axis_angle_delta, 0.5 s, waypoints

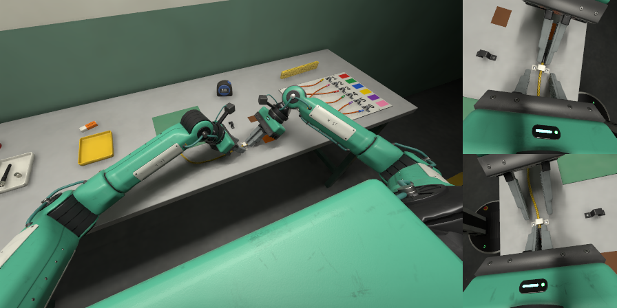R 518 -274 819, 1 69 -72, 100 0 0, 8. L 519 -227 819, 5 -65 -76, -100 -8 1, 40. Camera 123 -31 1354, 55 -23 -80, -39 -92 0

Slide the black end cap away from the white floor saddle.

right position: -0.3 -2.5 0.2; rotation: 0.01 0.02 -1.00 5.6; gripper: 0.0
left position: 0.0 0.8 1.5; rotation: -0.75 -0.65 -0.11 0.1
